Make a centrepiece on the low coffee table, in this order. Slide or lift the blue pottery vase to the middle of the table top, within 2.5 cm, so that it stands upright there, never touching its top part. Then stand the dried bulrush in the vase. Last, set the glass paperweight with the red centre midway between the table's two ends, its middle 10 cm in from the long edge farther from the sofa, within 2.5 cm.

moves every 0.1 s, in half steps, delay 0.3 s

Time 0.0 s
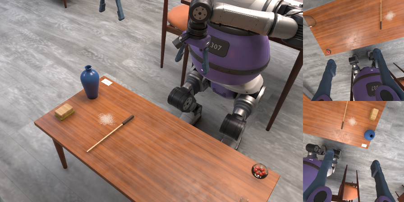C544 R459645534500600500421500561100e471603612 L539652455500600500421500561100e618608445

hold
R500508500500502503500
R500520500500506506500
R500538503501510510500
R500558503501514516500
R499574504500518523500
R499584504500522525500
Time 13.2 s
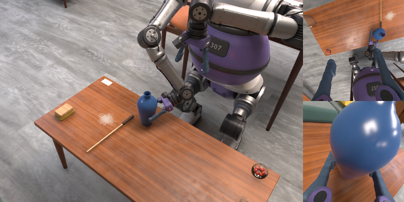C544 R501754489413541471468500595085e503674538 L539652455500600500421500561100e618608445

R504498421497490500500
R501498429500492500500
R498498438500494500500
R497498450499494501500
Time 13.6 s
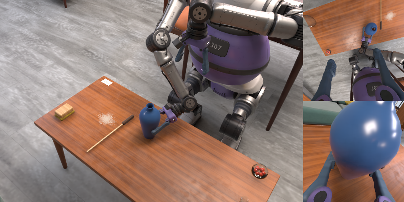C544 R503754469416541465462500593085e513675532 L539652455500600500421500561100e618608445

R496496462499494501500
R498498472
R496498482500498500500
R500502492
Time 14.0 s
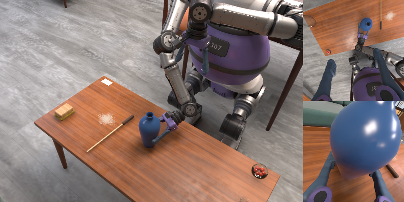C544 R503754458417541462458500591085e520676530 L539652455500600500421500561100e618608445

R500506497
hold
hold
hold
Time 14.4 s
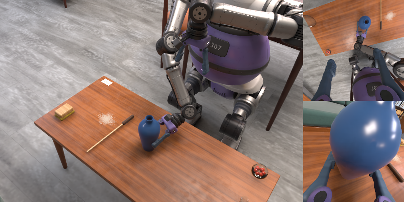C544 R502755455417541461458500591085e523677529 L539652455500600500421500561100e618608445

R499504501500500500515
hold
hold
hold
R506498503
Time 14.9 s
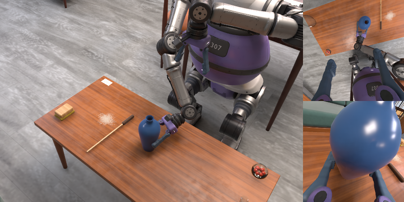C544 R502755455417540461458500591089e523678529 L539652455500600500421500561100e618608445

R515496507
R529494513
R545490521
R557486531504498496500
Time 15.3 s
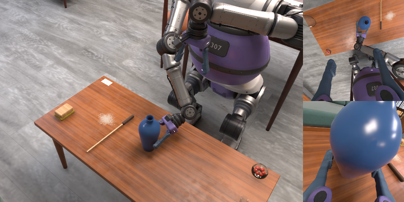C544 R503755456417541461458500591100e523678530 L539652455500600500421500561100e618608445

R566484542510496490500e470484501
R553484560513494485480
R524484580517490480500
R494486592520488478462
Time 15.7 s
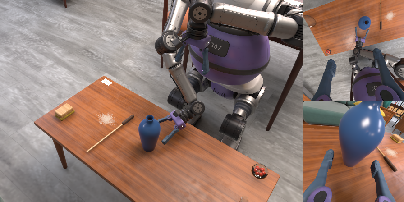C544 R514752461419544461456499590100e522675529 L539652455500600500421500561100e618608445

R470488593519488476500
R450488584519490476468
R435488574519488476500
R424490559519488476492
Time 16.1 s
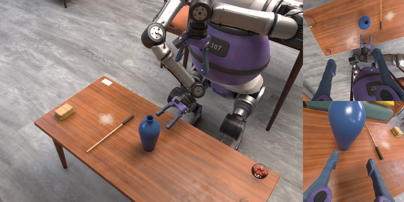C544 R518749479430560461448495586063e505668533 L539652455500600500421500561100e618608445

R413490542519488476500
R408492525517486475500
R405496514517484475500
R411510506516486476500e461478571
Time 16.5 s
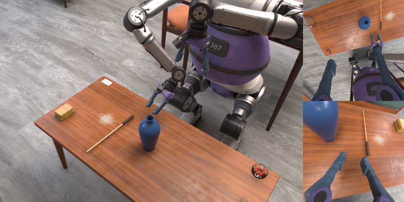C544 R500746495448578466438494579040e479652551 L539652455500600500421500561100e618608445

R426526502513488479500e478508552
R446538499509488483500e489522535
R466544494507490487500e500528514
R480540497507492490500
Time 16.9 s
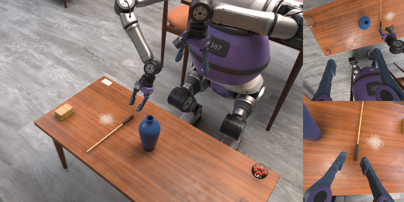C544 R483747497465589471431496572040e471646563 L539652455500600500421500561100e618608445

R492530497504494493500
R497518497503498494500
R499508499
hold
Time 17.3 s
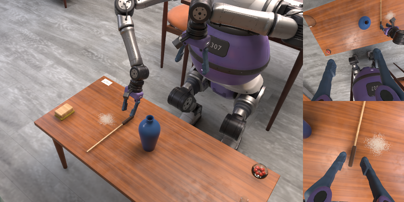C544 R476756496476593474425499566040e470651567 L539652455500600500421500561100e618608445

hold
R500512500500500500497
R499524499500500500494
R497532497
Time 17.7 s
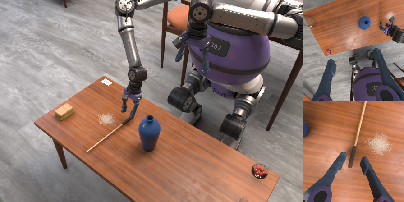C544 R476758496478594474425500566040e471652566 L539652455500600500421500561100e618608445

R497534497500500500492
R497532497
R499528499
R499520499
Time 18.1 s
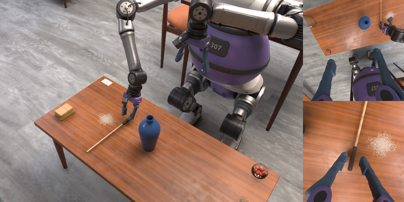C544 R475763495478594475425500566031e472655565 L539652455500600500421500561100e618608445

R499514499
R499506499
R499502499
hold
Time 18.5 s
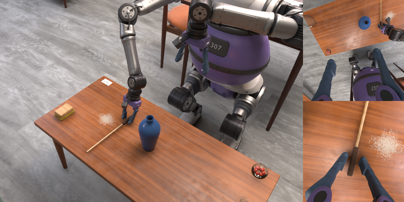C544 R475769495478594474425500566031e475659563 L539652455500600500421500561100e618608445

R500500500500500500482
hold
Re498508507
hold
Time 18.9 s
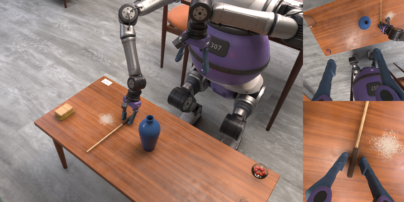C544 R475769495478594474425500566031e475660563 L539652455500600500421500561100e618608445

R501502501
hold
hold
R500488500
